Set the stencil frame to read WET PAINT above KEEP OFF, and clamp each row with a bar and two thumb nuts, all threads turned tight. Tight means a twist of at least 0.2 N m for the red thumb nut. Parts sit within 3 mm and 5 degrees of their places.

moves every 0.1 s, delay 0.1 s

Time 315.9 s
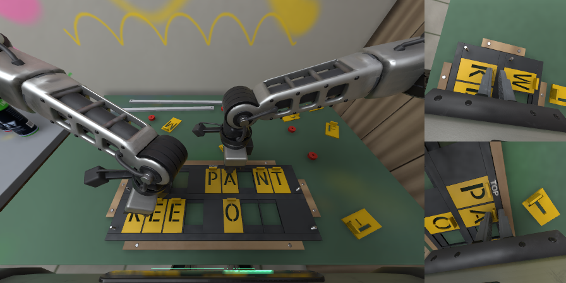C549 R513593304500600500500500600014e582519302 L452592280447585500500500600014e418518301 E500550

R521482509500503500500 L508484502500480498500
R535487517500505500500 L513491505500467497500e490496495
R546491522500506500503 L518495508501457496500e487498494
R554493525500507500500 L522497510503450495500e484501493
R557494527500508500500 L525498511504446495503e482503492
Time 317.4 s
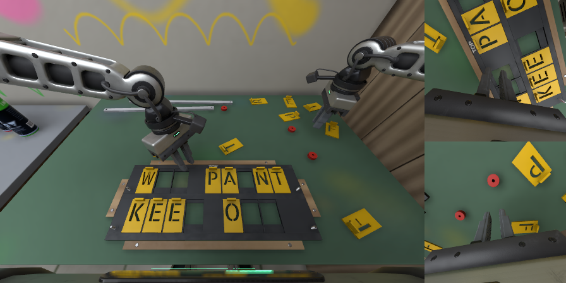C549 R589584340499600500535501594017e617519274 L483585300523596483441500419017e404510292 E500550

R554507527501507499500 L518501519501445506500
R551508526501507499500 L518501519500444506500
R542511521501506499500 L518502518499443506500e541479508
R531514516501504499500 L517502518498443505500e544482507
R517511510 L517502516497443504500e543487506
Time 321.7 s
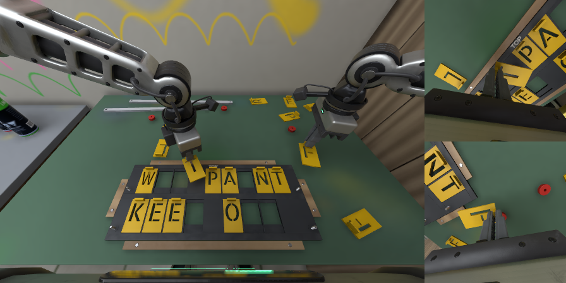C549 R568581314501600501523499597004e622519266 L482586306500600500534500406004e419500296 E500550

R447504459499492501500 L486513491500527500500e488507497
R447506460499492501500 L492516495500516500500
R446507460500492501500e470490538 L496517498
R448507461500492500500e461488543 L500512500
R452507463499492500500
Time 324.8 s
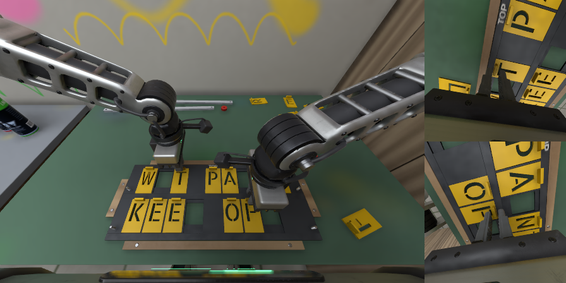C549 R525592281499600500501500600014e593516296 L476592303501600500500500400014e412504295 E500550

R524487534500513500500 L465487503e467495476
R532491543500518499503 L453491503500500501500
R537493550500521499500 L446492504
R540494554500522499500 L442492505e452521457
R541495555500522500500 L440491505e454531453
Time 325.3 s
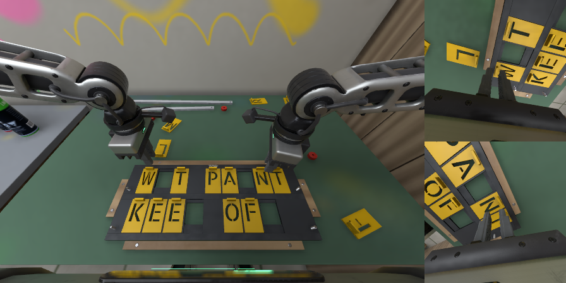C549 R541585302499600500530500595017e608515284 L453584305501600500500500400014e393503281 E500550

R541497555500523500500 L440492504e462529452
R541498555500523499500 L443492504
R541500556501523499500e498501503 L448493505
R540502556501522499500e493499508 L458494504
R541504556501522499500 L469496503
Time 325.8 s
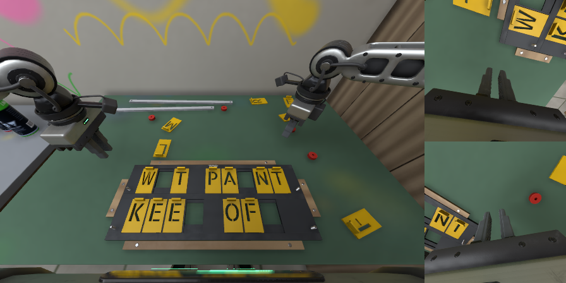C549 R560583329499600500564501577017e612517280 L426580307501600500500500400014e375517257 E500550

R541505556500523499500 L483498502
R540506556500522499500
R535507551501520499500
R531507545501518499500
R526510538501515499500
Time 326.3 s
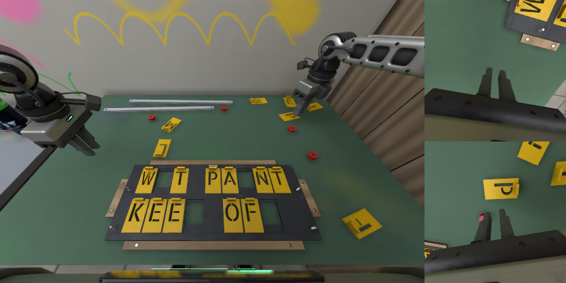C549 R583586359499600499590501543017e603520289 L418579308500600500500500400014e373519251 E500550

R520514531501512499500
R511513519501507499500
R503507508
hold
hold
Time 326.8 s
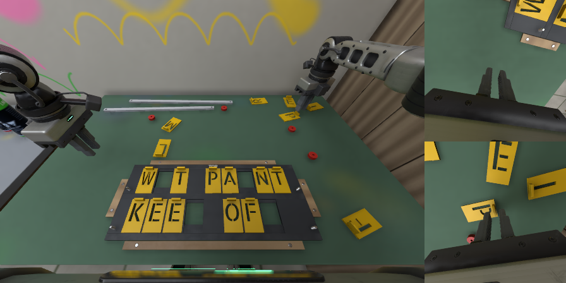C549 R591591370500600500596500529017e591527299 L418579308500600500500500400014e373519252 E500550

hold
hold
R499506500
R499512499
R499513499
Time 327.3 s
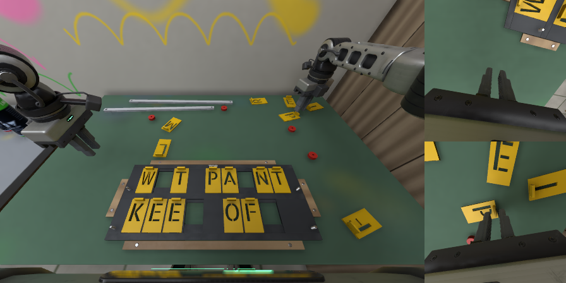C549 R591592370500600500596500530017e591527299 L418579308500600500500500400014e373519252 E500550

R500510500
R500508500
R500505500500501500483
R500502500
R500500500500500500500
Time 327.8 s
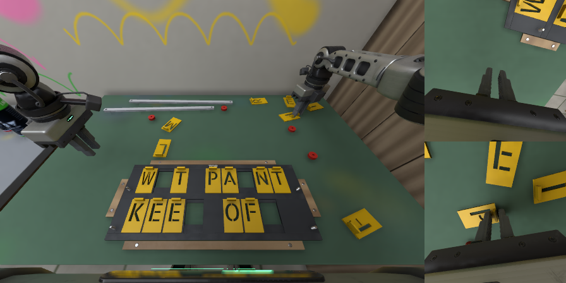C549 R591597370500600500596500529016e591529299 L418579308500600500500500400014e373519252 E500550

hold
R500498500
R500485500
R499472499
R491471492500497500500
R481480483500493500500
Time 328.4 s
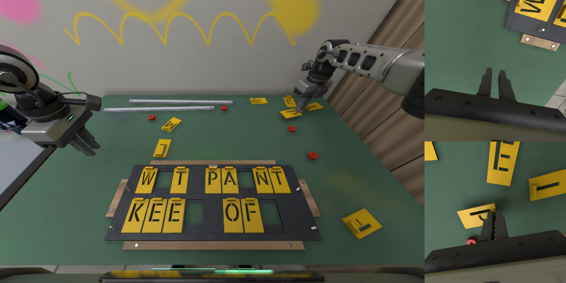C549 R590591370500600500596500529004e592526298 L418579308500600500500500400014e373519251 E500550

R470488473500489500500
R461492466499486500500
R455493460499484500500e517484484
R451494457499483501500
R450495456499482501500
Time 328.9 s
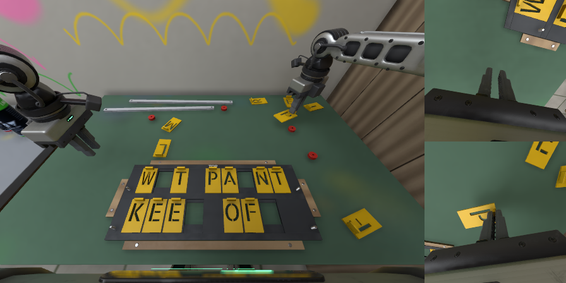C549 R574584355501600501588499548004e603518290 L418579308500600500500500400014e373519252 E500550

R450496456499482501500
R450496456499482500500
R449497456499482500500
R449499456499482500500
R449500456499482501500e482492512
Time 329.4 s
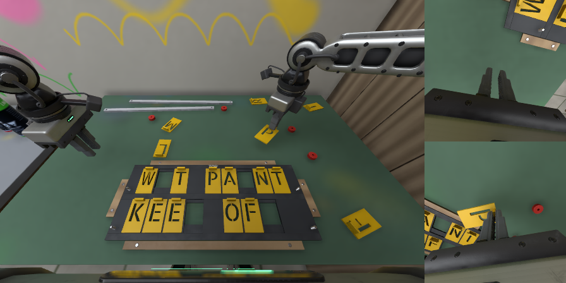C549 R547581332501600501567499574004e603514288 L418579308500600500500500400014e373519252 E500550

R449501456500481501500
R449502456500482500500
R449504456499482500500
R450505456499482501500
R450506456499482501500
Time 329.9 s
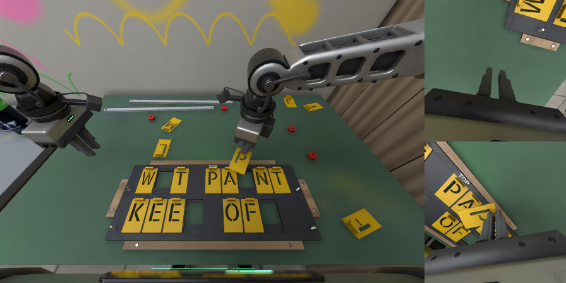C549 R521582308501600501539499592004e589511297 L418579308500600500500500400014e373519252 E500550

R451506457500482500500e446497517
R453506459500483500500
R457507462500485501500
R465511470499488501500
R475515479499491501500
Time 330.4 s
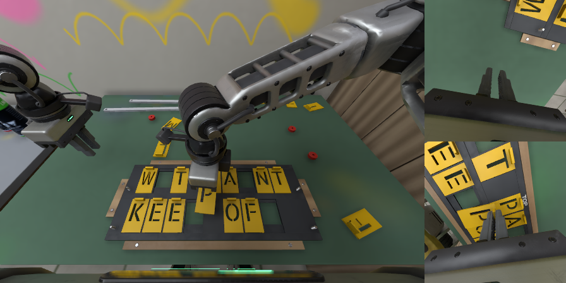C549 R496585286500600501508499600004e562510305 L418579308500600500500500400014e373519252 E500550

R487517489
R496516496
R500510500500500500500
hold
hold
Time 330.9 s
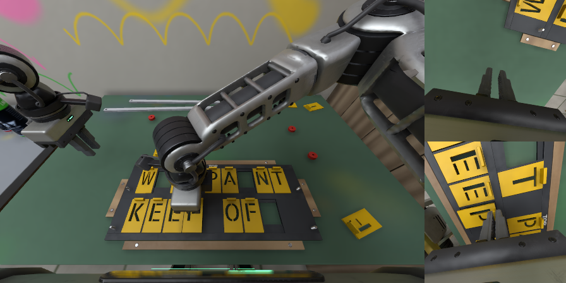C549 R489593280500600500500500600004e552515306 L418579308500600500500500400014e373519252 E500550

hold
R501502500497500497500
R501504499495500494500
R501505499496500495500
R500505500
R499503502
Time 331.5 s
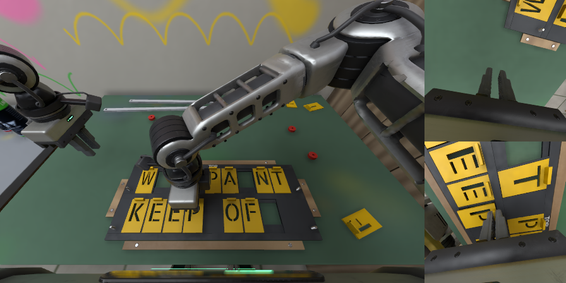C549 R489594280506600495500505600004e550517306 L418579308500600500500500400014e373519251 E500550

R498501502
R499501501502500503500
R500502501505500506500
R500502501504500506500
R500502500502500503510
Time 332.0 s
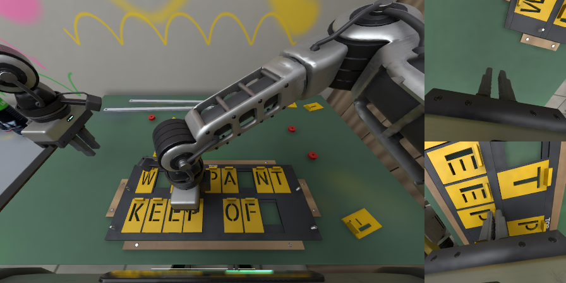C549 R489595281503600497500503600004e551517306 L418579308500600500500500400014e373519252 E500550

hold
hold
hold
R501498500
R501489500
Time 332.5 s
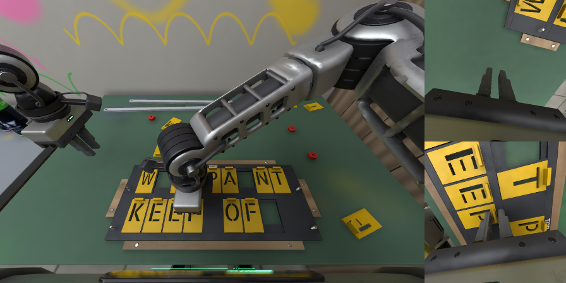C549 R489596280499600500500500600014e552517306 L418579308500600500500500400014e373519252 E500550

R502481500500499500500
R508480499500495502500
R516483498500490505500
R527487495499483509500
R536492493497477512503e564502490
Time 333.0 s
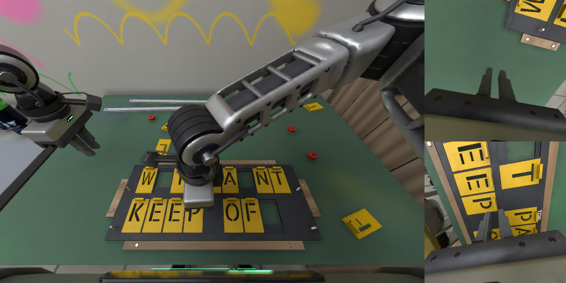C549 R494587280494600500489500599014e559513306 L418579308500600500500500400014e373519251 E500550

R544494492496473513500
R548494491494470513500
R549495489492469513500
R550495489491469513500e575531448
R552497488489469512500e561535445
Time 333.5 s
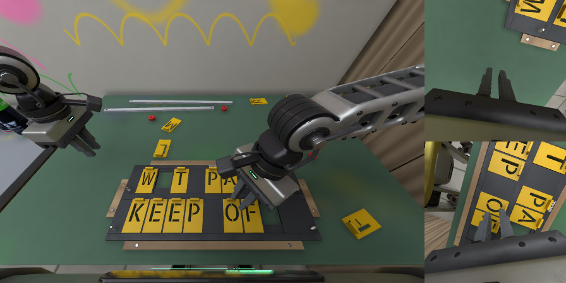C549 R518584275474595481441500581017e599519293 L418580308500600500500500400014e373519251 E500550

R555498488488467511500
R559499488486466509500
R563501487484464508500
R565502487482463506500
R567503487481463503500
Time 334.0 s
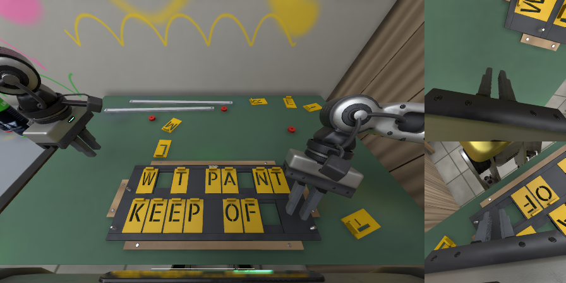C549 R549584268480581444405499532017e622531267 L418580308500600500500500400014e373519252 E500550

R565504488481465500500
R563505491482467498500e500503501
R553508494485471498500
R541512496489478497500e497502506
R525511498494486497500e497498507
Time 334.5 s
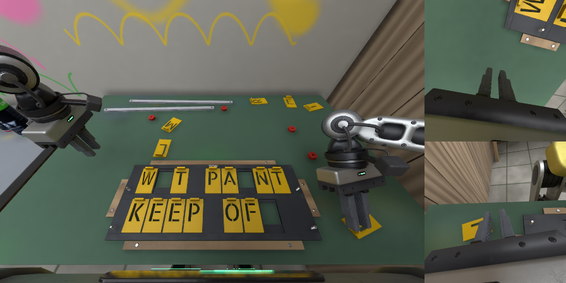C549 R579587263519560422403499476017e624533263 L418579308500600500500500400014e373519251 E500550

R511505500498493498500
R503501501
hold
hold
R500504501
R500510501
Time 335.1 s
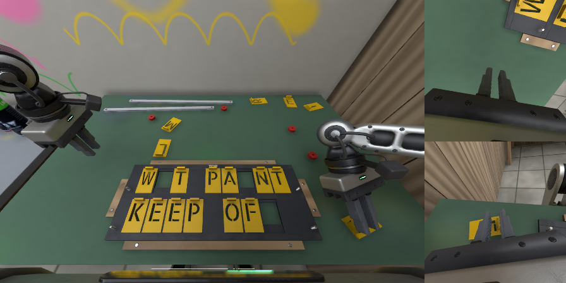C549 R584589263527556422406500467017e623532265 L418579308500600500500500400014e373519252 E500550

R500513501
R500511501
R500508500
R500506500500500500483
R500504500
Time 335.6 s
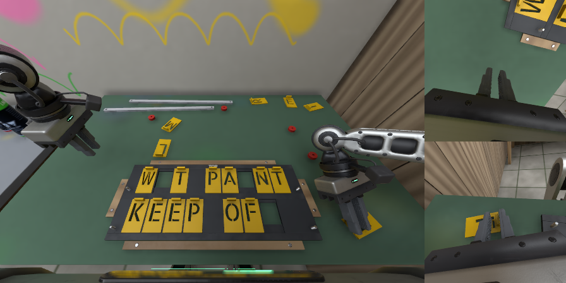C549 R584594263527556422406500467017e622534266 L418579308500600500500500400014e373519252 E500550

hold
hold
hold
R499492500
R499477500e503488496
R494471501500506500500e503486495
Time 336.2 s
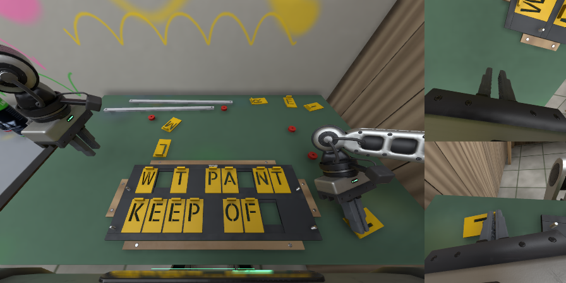C549 R584592263527556422406500467004e622534266 L418579308500600500500500400014e373519251 E500550

R485477502500516500500e503491494
R473486505499529500500e503497493
R461492508499540500500e505499489
R453496511500549500500e508499481
R449498515500554500500
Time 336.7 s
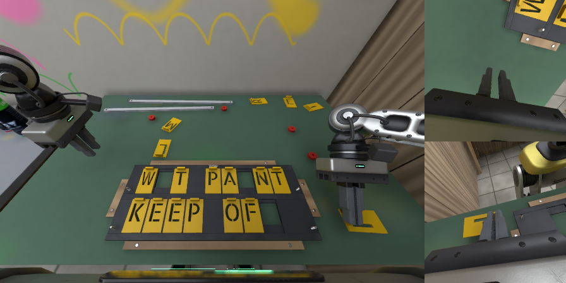C549 R573583265496556417400500505004e624530262 L418579308500600500500500400014e373519251 E500550

R448499518500556500500
R448501520500557501500
R452502520501555501500
R457503521501552500500
R465507518500545500500
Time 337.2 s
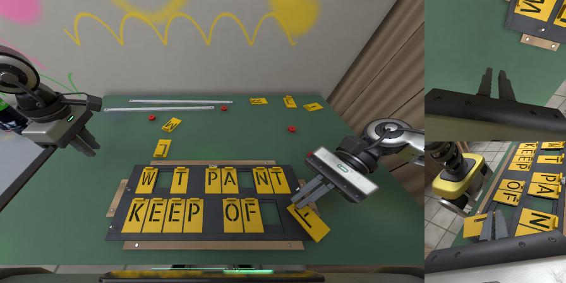C549 R544584275425556465458500591004e629531244 L418579308500600500500500400014e373519252 E500550

R474512514500534500500
R484515509501521500500 L500500500
R493517503501509500500
R499513500
R501507500
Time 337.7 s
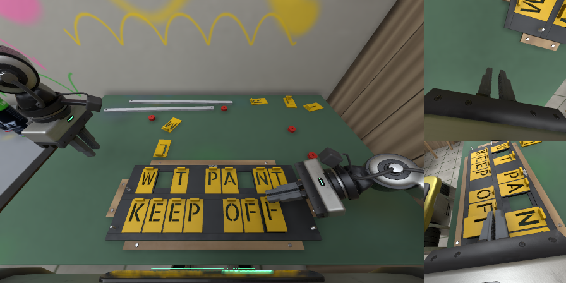C549 R535590280417556500500500600004e630531237 L418579308500600500500500400014e373519252 E500550

hold
hold
hold
R500502499497500497500
R500504499495500493500
R500504499496500494500
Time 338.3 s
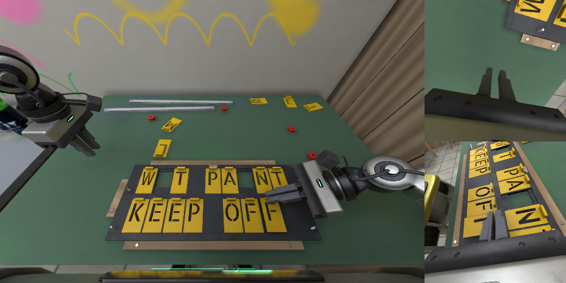C549 R535592280418558499500501600004e630532238 L418579308500600500500500400014e373519252 E500550

R500504500
R499503501
R498502502500500501500
R499501502502500504500
R501501501504500506500
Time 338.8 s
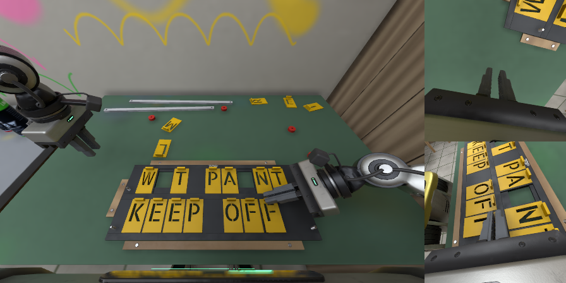C549 R534593281421562497500505600004e630532241 L418579308500600500500500400014e373519251 E500550

R501502500504500505500
R501502500503500503510
hold
hold
hold
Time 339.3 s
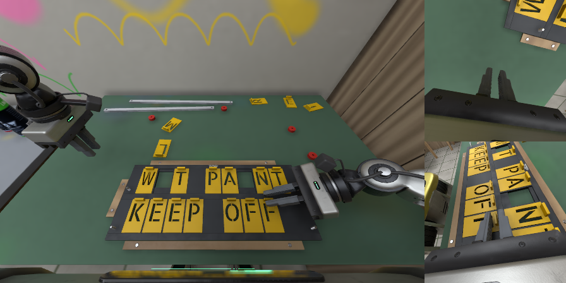C549 R535594281417555500500500600014e630532239 L418579308500600500500500400014e373519251 E500550

R500498500
R500490500
R501481502500502500503
R507479511500509499500
R514482524499517497505
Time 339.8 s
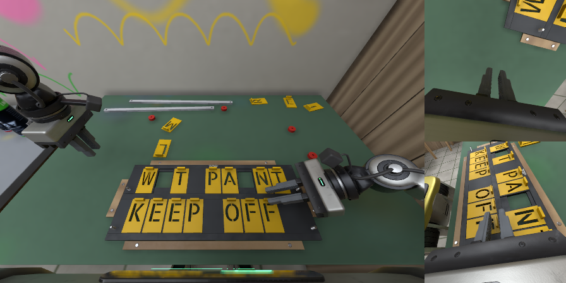C549 R535589281417556502502500600017e630531236 L418579308500600500500500400014e373519251 E500550

R523488540499527496500e499498479
R530492550499534495506e498499484
R531494550498534496500e499499492
R529495545497532496500e500498501
R528497541497530496506e500500507
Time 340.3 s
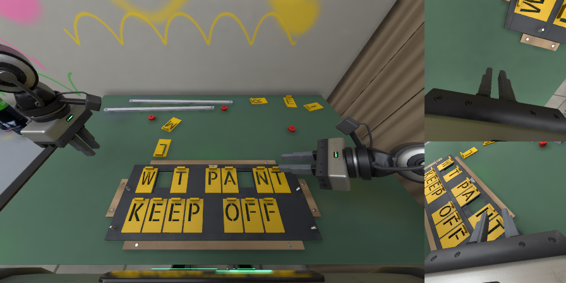C549 R547583301430562537547500588027e630529228 L418579308500600500500500400014e373519252 E500550

R528497541497530496500
R530497542497531497500
R531497543497533497504
R536498548495537498500
R542499555494543498500e495499550
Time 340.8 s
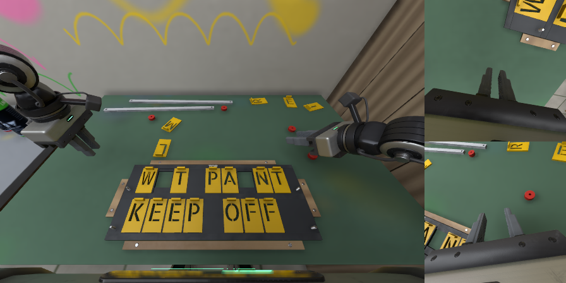C549 R563582323464568563587500550037e630530236 L418579308500600500500500400014e373519252 E500550

R546500558494547499500e488497559
R546502557493548499500e481497563
R545504554493547501500e475497563
R542505552493546502500
R538506546494542502500
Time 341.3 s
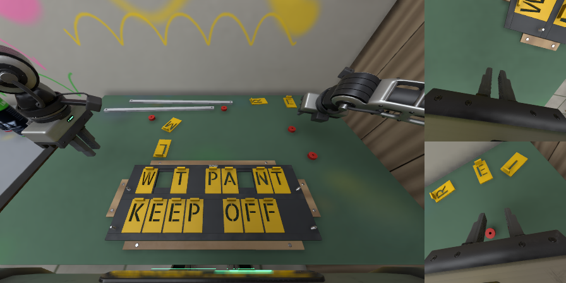C549 R588583356523577559593501462037e623529265 L418579308500600500500500400014e373519251 E500550

R532507540495537503500
R528507534496533503500
R523506529497528503500
R519505526497524503500
R517507522498520503500
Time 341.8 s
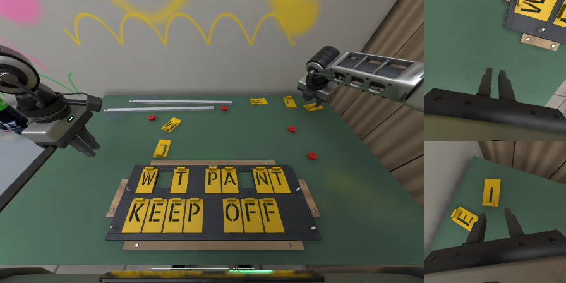C549 R604585375547583531554501416037e604531290 L418579308500600500500500400014e373519251 E500550

R513512518499517502500
R510514514499513501500
R505510507499507501500
R501504502
hold
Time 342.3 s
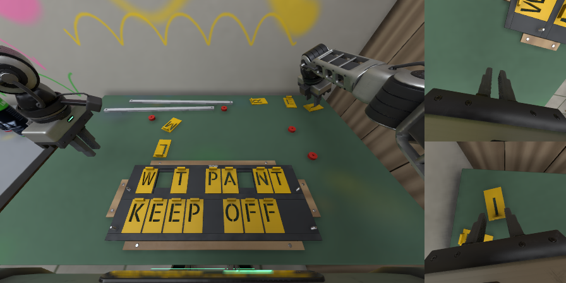C549 R610590383550585517532500405037e584535301 L418580308500600500500500400014e373519251 E500550

hold
hold
R500502500
R499507500
R498511499
R499512499500501500500
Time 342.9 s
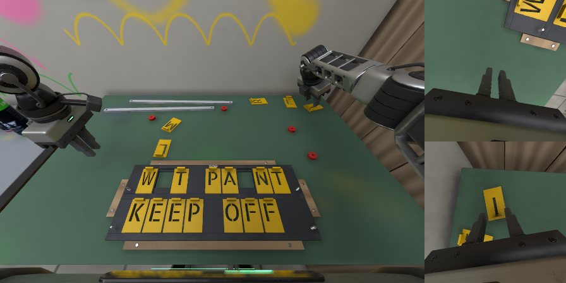C549 R609591383550585517533500405037e584535302 L418579308500600500500500400014e373519252 E500550

R500510500
R500507501
R500505500500499500463
hold
R500501500500500500500
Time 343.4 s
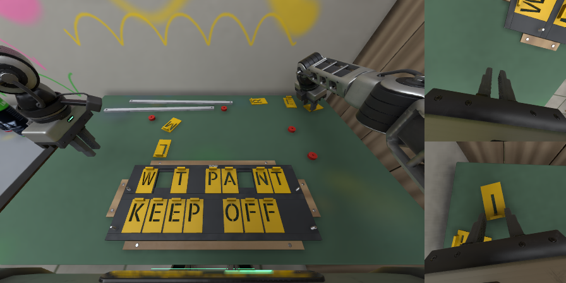C549 R609596383550585517532500405033e582538302 L418580308500600500500500400014e373519251 E500550

hold
R499498500
R500486500
R500473500500499500500
R495473496500492500500
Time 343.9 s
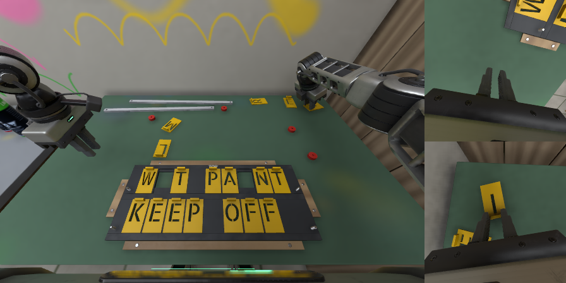C549 R609594382550585517532500405023e583537302 L418579308500600500500500400014e373519251 E500550

R489481492500484500500
R484489488500476500500
R478494485500469500500
R474496482500464500500
R468496478499456501500e539494464
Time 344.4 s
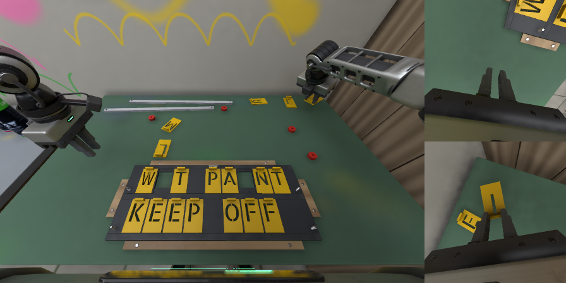C549 R603585379544584530556500417023e601531292 L418579308500600500500500400014e373519251 E500550

R461496473499448501500e537494461
R457496469499444500500
R456496467500443500500
R455497466500443501500
R456498464500443501500
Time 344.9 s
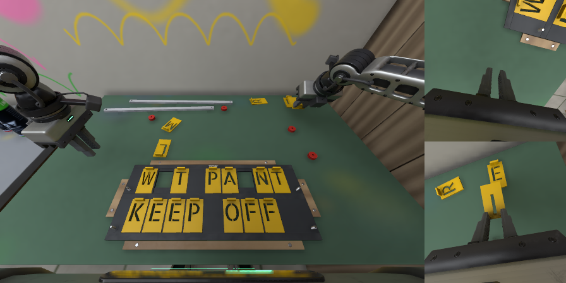C549 R582582364500585553600499501023e619529273 L418579308500600500500500400014e373519251 E500550

R457498463500442500500
R457498462500442500500
R458500461499443501500e496502508
R460501460499443501500e492501515
R461502460500442501500
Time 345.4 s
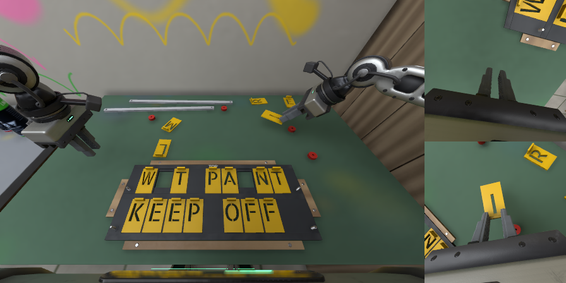C549 R562581346458585531558499581023e622530267 L418579308500600500500500400014e373519252 E500550

R463502459500442501500
R465503459499443500500
R466504459499443500500
R467505460500443500500e468502536
R470505462500444500500
